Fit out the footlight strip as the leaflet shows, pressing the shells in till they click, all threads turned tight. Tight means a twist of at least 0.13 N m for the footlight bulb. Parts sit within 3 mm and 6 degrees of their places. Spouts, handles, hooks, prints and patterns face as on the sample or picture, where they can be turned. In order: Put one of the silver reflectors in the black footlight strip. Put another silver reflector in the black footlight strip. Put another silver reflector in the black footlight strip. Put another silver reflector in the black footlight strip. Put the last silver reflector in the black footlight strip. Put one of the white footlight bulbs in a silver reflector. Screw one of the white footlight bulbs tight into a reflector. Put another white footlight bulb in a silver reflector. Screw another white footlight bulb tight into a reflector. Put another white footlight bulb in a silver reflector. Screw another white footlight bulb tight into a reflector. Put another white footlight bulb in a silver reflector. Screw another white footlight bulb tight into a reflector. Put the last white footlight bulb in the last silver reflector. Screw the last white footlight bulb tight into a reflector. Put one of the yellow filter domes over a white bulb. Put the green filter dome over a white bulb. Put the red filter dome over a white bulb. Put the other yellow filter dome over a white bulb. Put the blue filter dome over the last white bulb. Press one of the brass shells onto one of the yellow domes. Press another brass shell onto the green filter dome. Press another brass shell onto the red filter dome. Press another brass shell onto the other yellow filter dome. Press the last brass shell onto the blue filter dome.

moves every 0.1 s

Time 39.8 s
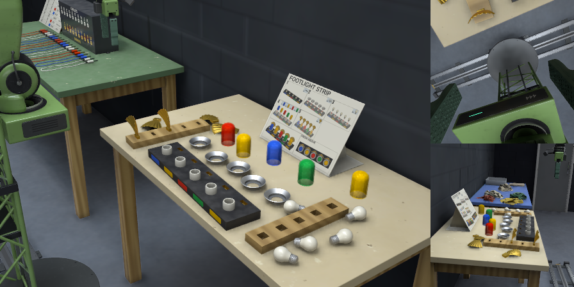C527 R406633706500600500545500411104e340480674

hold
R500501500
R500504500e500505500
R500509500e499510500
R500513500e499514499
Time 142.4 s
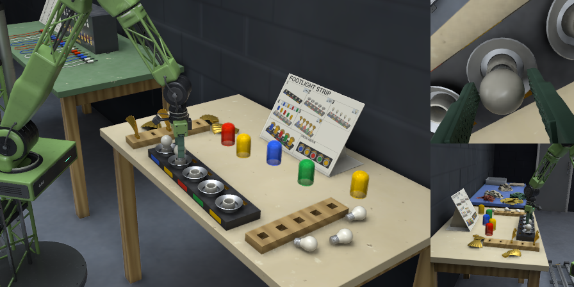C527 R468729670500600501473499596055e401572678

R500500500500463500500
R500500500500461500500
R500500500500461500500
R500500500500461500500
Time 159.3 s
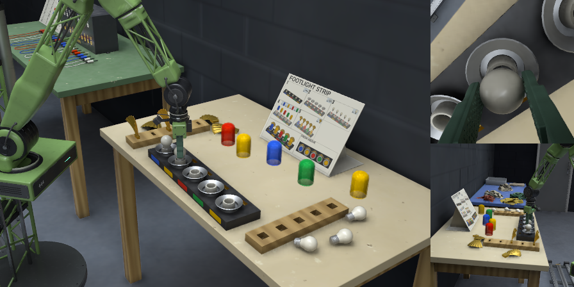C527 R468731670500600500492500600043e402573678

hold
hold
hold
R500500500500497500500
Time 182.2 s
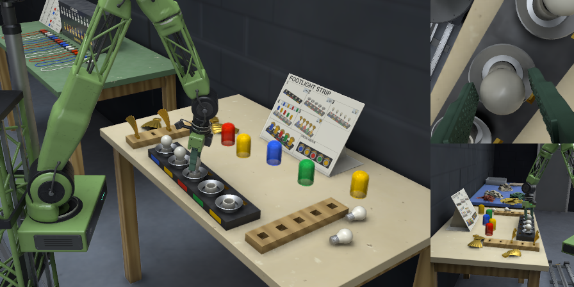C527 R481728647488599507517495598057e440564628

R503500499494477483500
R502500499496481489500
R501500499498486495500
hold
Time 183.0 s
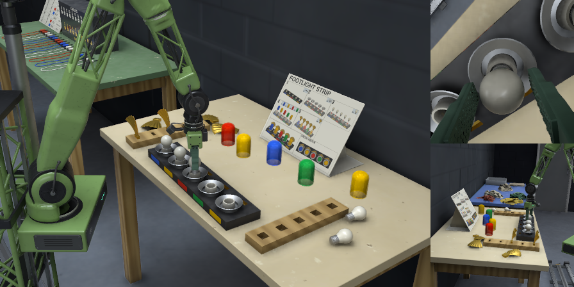C527 R482728647500600501490499599057e433561630

R501500499499503500500
R500500500499517500500
R500500500500533500500
R500500500500540500500
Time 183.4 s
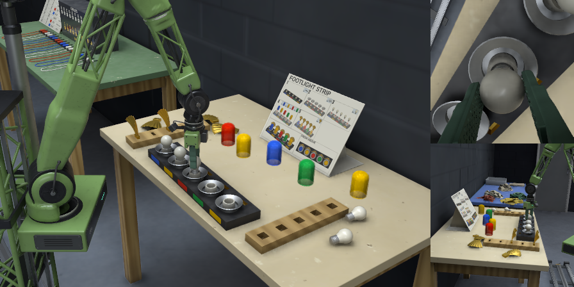C527 R482728646500600500523500597043e433561630

R500500500500540500497
R500500500500540500500
R500500500500541500500
R500500500500541500496
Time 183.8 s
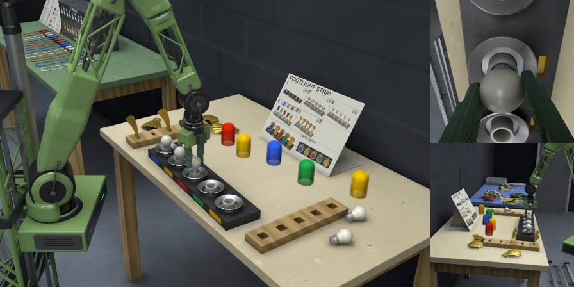C527 R482729646500600500575500566042e433561631

R500500500500540500508
R500500500500540500500
R500500500500541500500
R500500500500541500500
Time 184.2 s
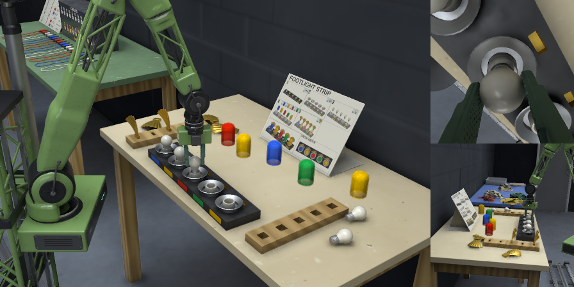C527 R482729646500600500600500510043e434562631

R500500500500540499500
R500500500500540499500
R500500500500540500500
R500500500500540500500
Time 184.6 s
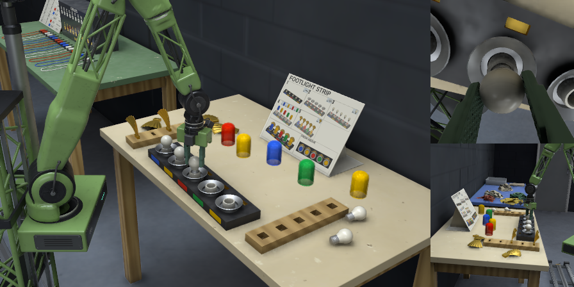C527 R482729646500600500587500451043e434562631

R500500500500541499500
R500500500500541499500
R500500500500540500500
R500500500499540500500
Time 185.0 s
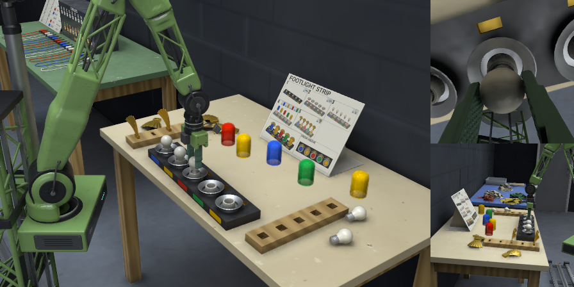C527 R482729646500600500549500413043e434562630

R500500500499541500500
R500500500500541500500
R500500500500540500500
R500500500500540500500
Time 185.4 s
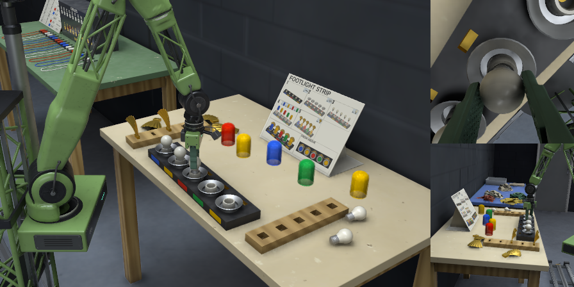C527 R482729646500600500482500402043e434562631

R500500500500541499500
R500500500500541500500
R500500500500540500500
R500500500500540500500
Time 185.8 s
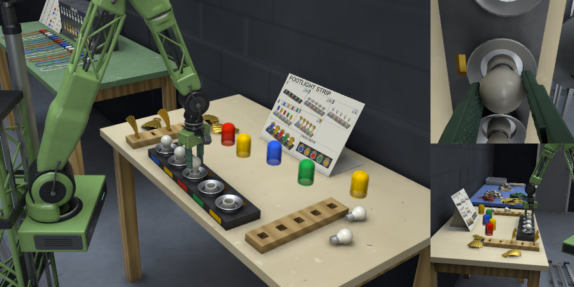C527 R482729646500600500428500430043e434562631

R500500500500540500500
R500500499500541500500
R500500499500541500500
R500500500500540500500
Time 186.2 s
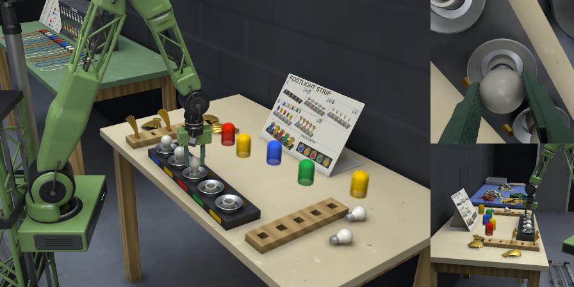C527 R482729646500600500401500485043e434562631

R500500500499540500500
R500500499499541500500
R500500499500541499500
R500500500500540499500
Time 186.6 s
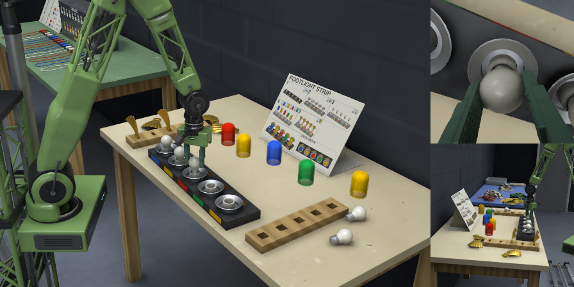C527 R482729646500600500408500538043e434562631

R500500500500540500500
R500500499500540500500
R500500499500538500500
R500500499499524500500
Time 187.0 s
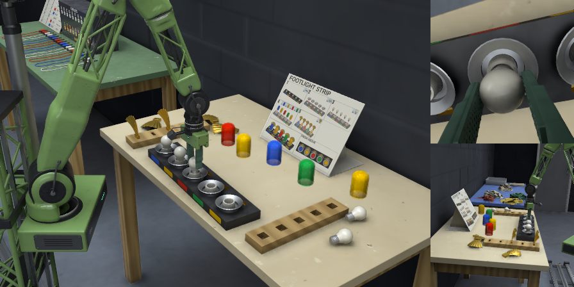C527 R482729646500600500449500586043e434562631

hold
hold
hold
R500500500500500500512
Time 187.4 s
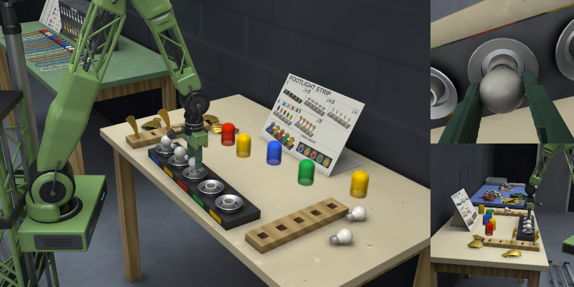C527 R482729646500600500452500588043e434562631

hold
hold
hold
R500500500499490500500
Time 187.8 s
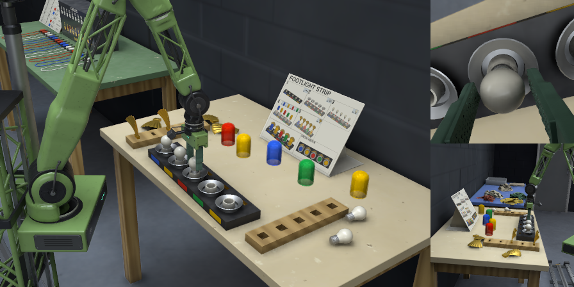C527 R482729646500600500450500587055e434562631

R500500500500474500500
R500500500500463500500
R500500499500460500500
R500500500500460500500
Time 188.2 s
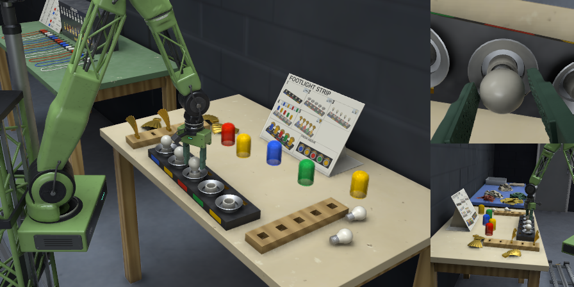C527 R482729646500600499412500548055e434562631

R500500500500460500500
R500500500500460500500
R500500500500460500500
R500500500500459500500
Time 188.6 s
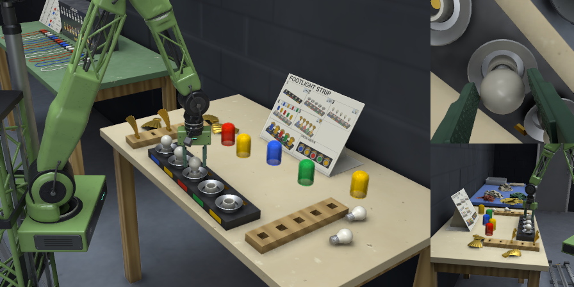C527 R482729646500600499400500496055e434562631

R500500500500459500500
R500500500500460501500
R500500500500460501500
R500500500500460500500
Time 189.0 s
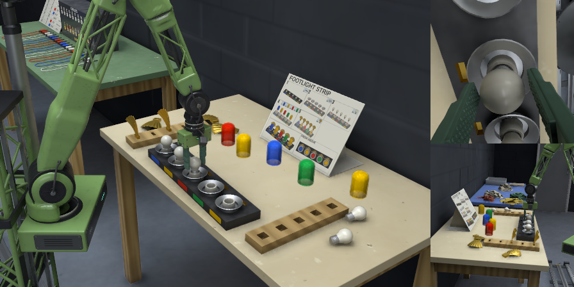C527 R482729646500600500421499439055e434562631

R500500500500460500500
R500500500500460500500
R500500500500460500500
R500499500500459500500
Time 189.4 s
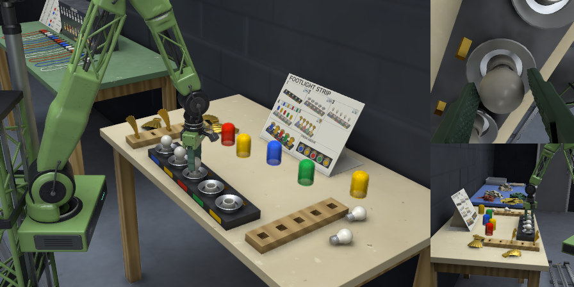C527 R482729646500600500478500402055e434562631

R500500500500459500500
R500500500500460500500
R500500500500460500500
R500500500500460501500
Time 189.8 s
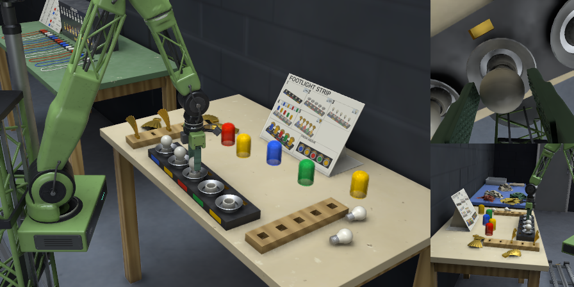C527 R482729646500600500539500408055e434562631

R500500500500460501500
R500500500500460500500
R500500500500460500500
R500500500500460500500
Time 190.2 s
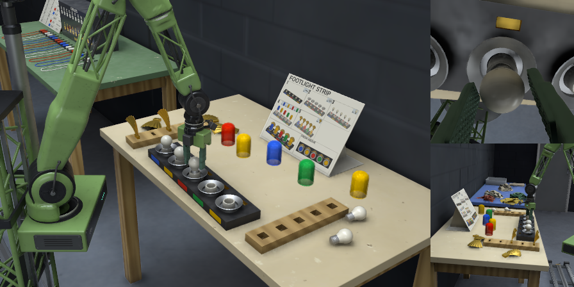C527 R482729646500600500585500447055e434562631

R500500500500460500500
R500500500500459500500
R500500500500459500500
R500500500500460500500
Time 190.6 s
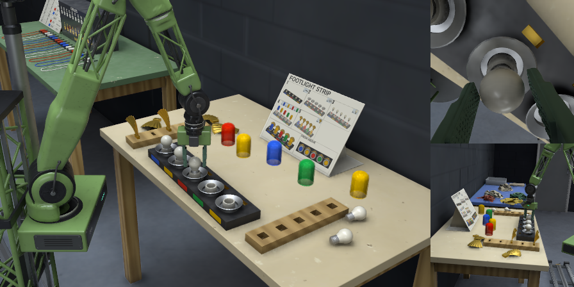C527 R482729646500600500600500498055e434562631

R500500500500460500500
R500500500500460500500
R500500500500460500500
R500500500500460500500
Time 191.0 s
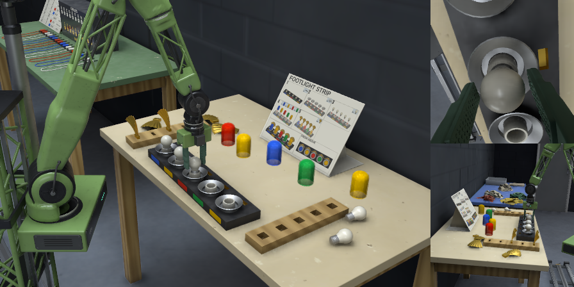C527 R482729646500600500583500556055e434562631

R500500500500460500500
R500500500500469500500
R500500500500485500500
hold
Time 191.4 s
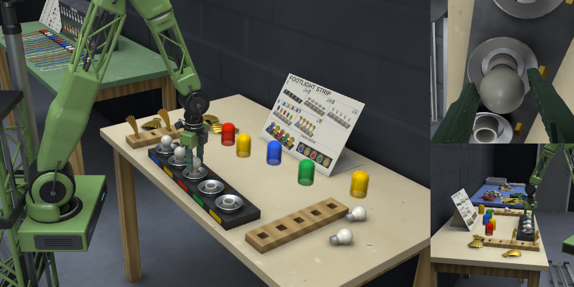C527 R482729646500600500551500586055e434562631

hold
hold
R500500500500500500487
hold
hold
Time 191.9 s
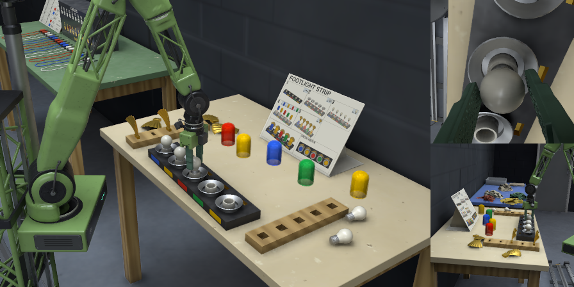C527 R482729646500600500551500586044e434562631

hold
R500500500500509500500
R500500500500526500500
R500500500500537500500
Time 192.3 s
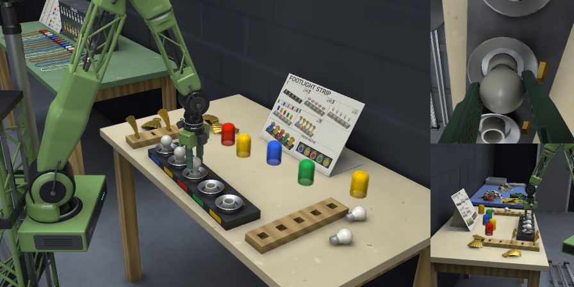C527 R482729646500600500566500575043e434562631

R500500500500540500500
R500500500500540500500
R500500500500540500500
R500500499500540500500
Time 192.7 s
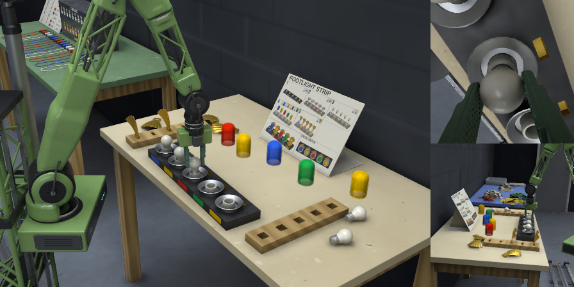C527 R482729646500600500597500524043e434562631

R500500499500540500500
R500500500500540500500
R500500500500540499500
R500500500500540499500
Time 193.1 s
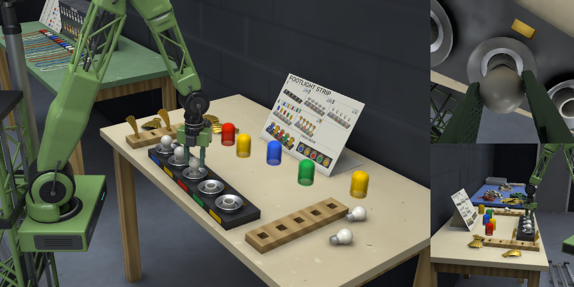C527 R482729646500600500593500464043e434562631

R500500499500540500500
R500500499500540500500
R500500500500540500500
R500500500500540500500
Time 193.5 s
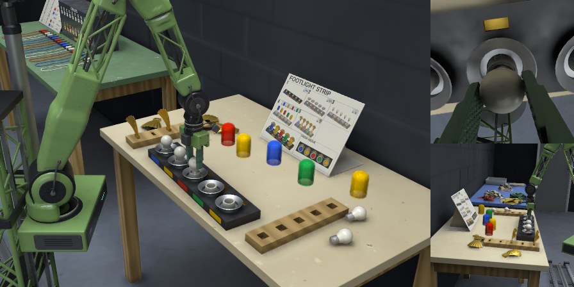C527 R482729646500600500556500417043e434562631

R500500500500540500500
R500500499500540500500
R500500499500540500500
R500500500500540500500
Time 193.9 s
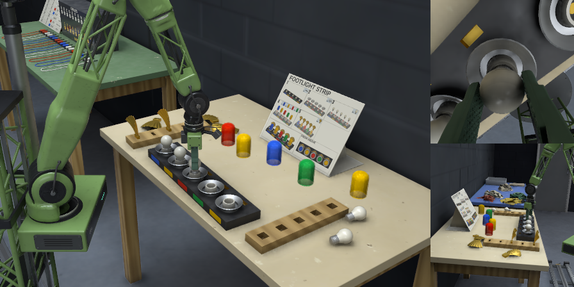C527 R482730646500600500498500400043e435562631

R500500500500540500500
R500500500500540500500
R500500499500540500500
R500500499500540500500
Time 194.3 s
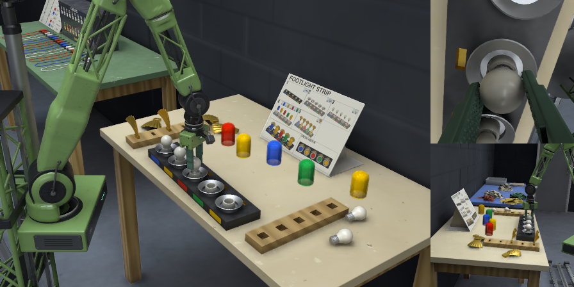C527 R482730646500600500441500419043e435562631

R500500500500540500500
R500500500500540500500
R500500500500540500500
R500500499500540500500
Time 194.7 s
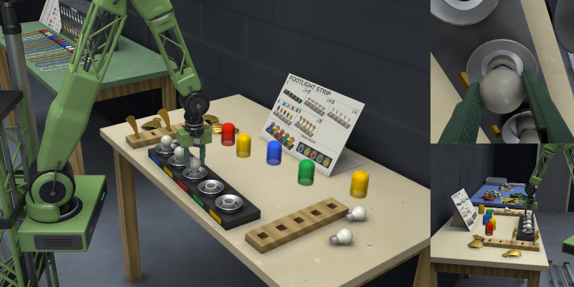C527 R482730646500600500405500468043e435562631

R500500499499540500500
R500500500499540500500
R500500500500540499500
R500500500500540499500
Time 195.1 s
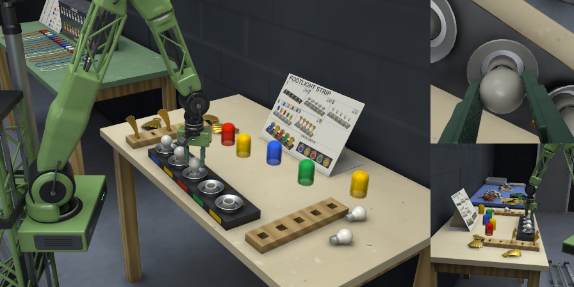C527 R482730646500600500404500528043e435562631

R500500499500540500500
R500500499500540500500
R500500500500540500500
R500500500500531500500
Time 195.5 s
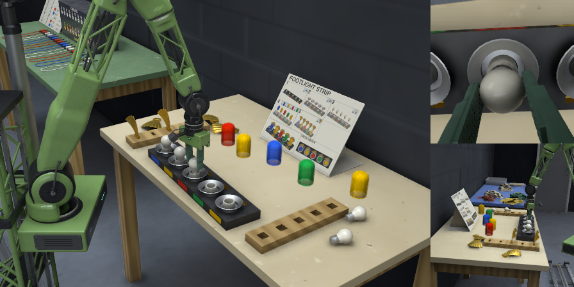C527 R482730646500600500438500578043e435562631

R500500500500515500500
hold
hold
R500500500500500500512
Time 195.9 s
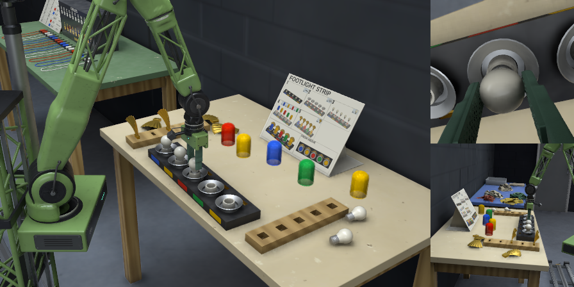C527 R482730646500600500449500586043e435562631

hold
hold
hold
R500500500500497500500
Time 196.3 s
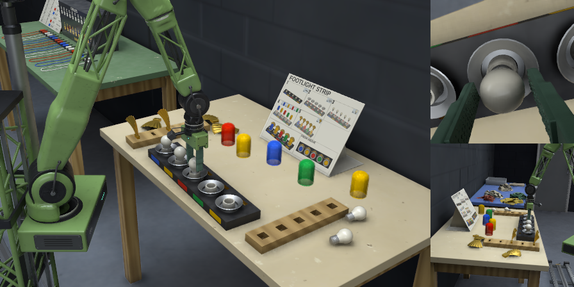C527 R482730646500600500449500586055e435562631

R500500500500483500500
R500500500500468500500
R500500500500462500500
R500500500500461500500
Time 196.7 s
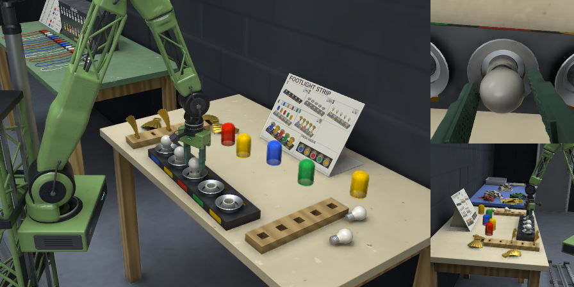C527 R482730646500600500419500559055e435562631

R500500500500461500500
R500500500500461500500
R500500499500461500500
R500500499500461500500
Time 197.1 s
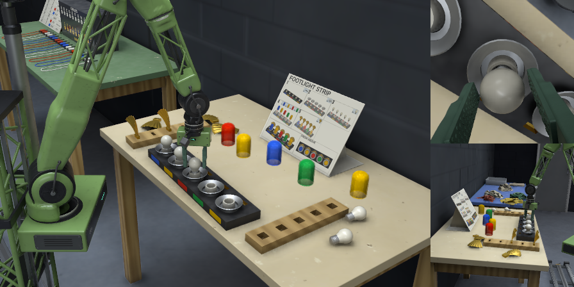C527 R482730646500600500400500504055e435562631

R500500500500461500500
R500500501500461500500
R500500500500461500500
R500500500500461500500
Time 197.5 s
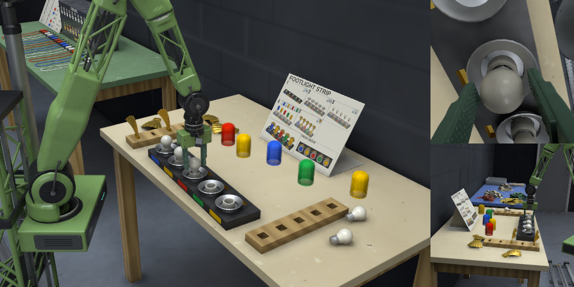C527 R482730646500600500415500447055e435562631

R500500500500461500500
R500500500499461500500
R500500500499461500500
R500500500500461501500
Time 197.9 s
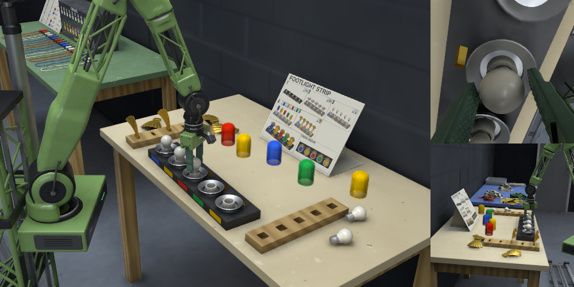C527 R482730646501600499453500412055e435562631

R500500500500461501500
R500500500500461500500
R500500500500461500500
R500500499500461500500
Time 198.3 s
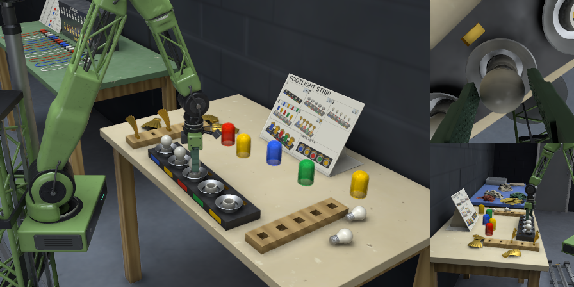C527 R482730646500600500511500401055e435562631

R500500500500460500500
R500500500500460500500
R500500500500461500500
R500500500500461500500
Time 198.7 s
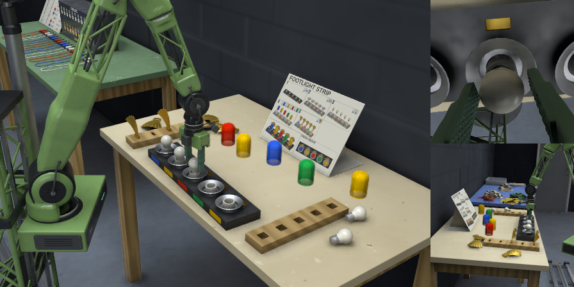C527 R482730646500600500571500430055e435562631

R500500500500461500500
R500500500500461501500
R500500500499461501500
R500500500500461500500
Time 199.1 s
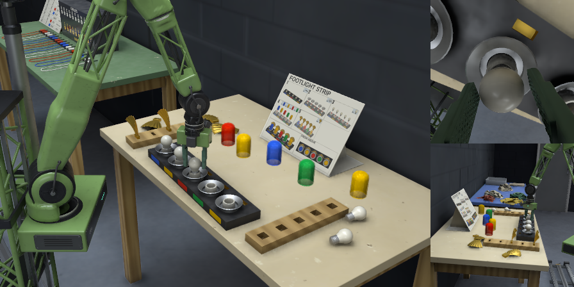C527 R482730646500600500597500475055e435562631

R500500500500461500500
R500500500500461500500
R500500501500461500500
R500500500500461500500
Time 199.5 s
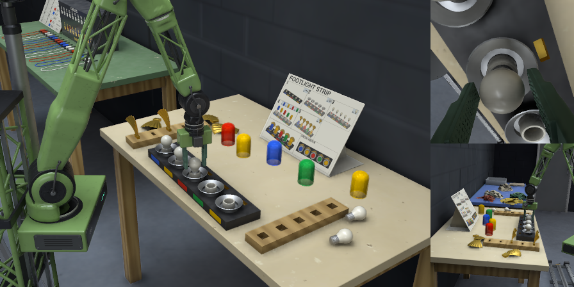C527 R482730646500600500591500541055e435562631

R500500500500461500500
R500500500500464500500
R500500500500477500500
hold
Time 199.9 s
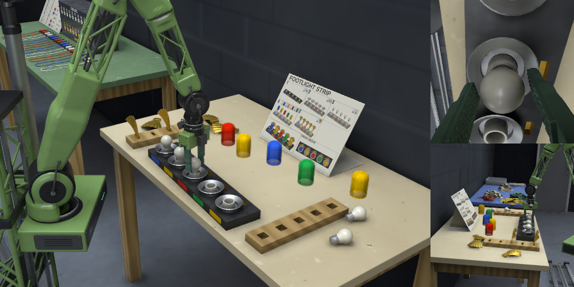C527 R482730646500600500561500579055e435562631

hold
hold
R500500499500500500486
hold
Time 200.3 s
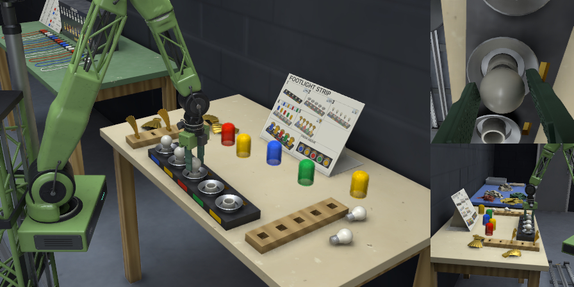C527 R482730646500600500560500580047e435562631

hold
hold
R499500500500509500500
R499500500500525500500
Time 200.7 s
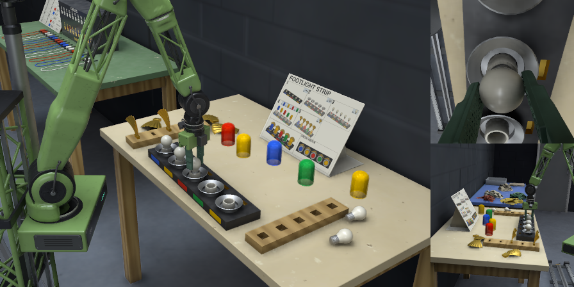C527 R482730646500600500569500573043e435562631

R499500500500536500500
R499500500500539500500
R500500500500540500500
R500500500500540500500
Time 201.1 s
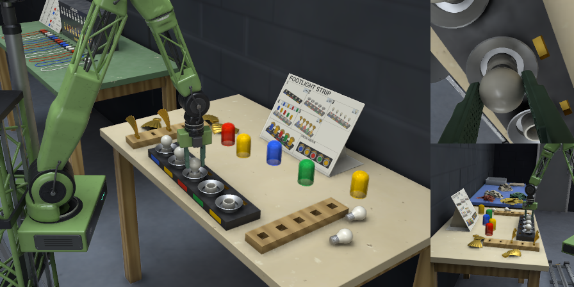C527 R482730646500600499597500522043e435562631

R500500500500540500500
R500500501500539499500
R500500501500539499500
R500500500500539500500
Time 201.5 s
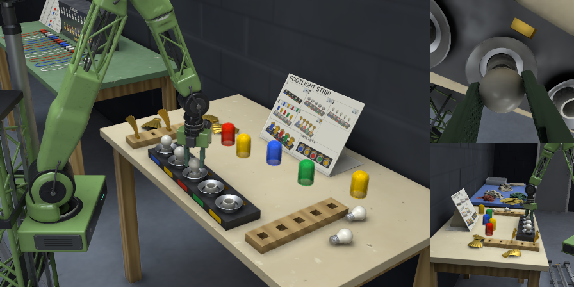C527 R482730646500600499593500463043e435562631

R500500500500539500500
R500500500500539499500
R501500500500539499500
R501500500500539500500
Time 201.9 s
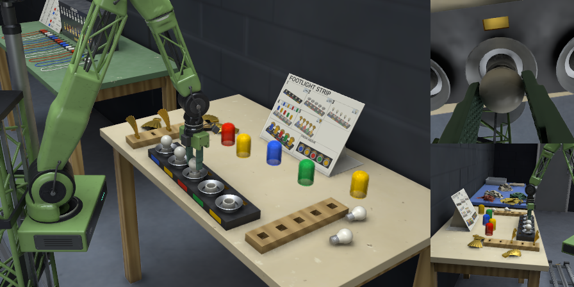C527 R482730646500600499556500417043e435562631

R501500500500539500500
R501500500500539499500
R501500500500539499500
R501500500500539500500
